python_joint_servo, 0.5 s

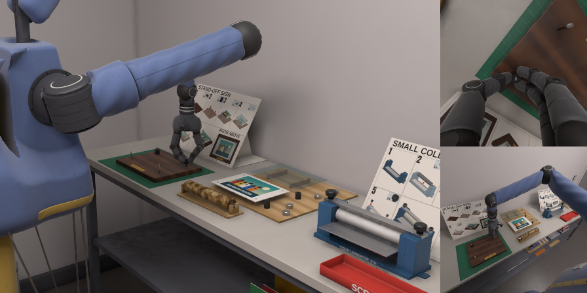R joints 106 11 -111 100 -69 12 53, 717 84 58, 0 0 -100, -57 82 0, 7, tips 0 -14 177, 15 16 178, -15 14 178. Torso joints 694. Camera -678 -1639 766, 64 71 -29, 74 -67 1
arm.servo_j([1.847, 0.196, -1.944, 1.746, -1.212, 0.207, 0.928])
arm.gripper.move(0.007)
arm.move_thumb(0.000, -0.014, 0.177)
arm.move_index(0.015, 0.016, 0.178)
arm.move_middle(-0.015, 0.014, 0.178)
torso.move(0.694)

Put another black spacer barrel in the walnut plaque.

arm.servo_j([1.830, 0.193, -1.951, 1.742, -1.205, 0.191, 0.926])
arm.gripper.move(0.000)
arm.move_thumb(0.000, -0.008, 0.175)
arm.move_index(0.015, 0.010, 0.176)
arm.move_middle(-0.015, 0.009, 0.177)
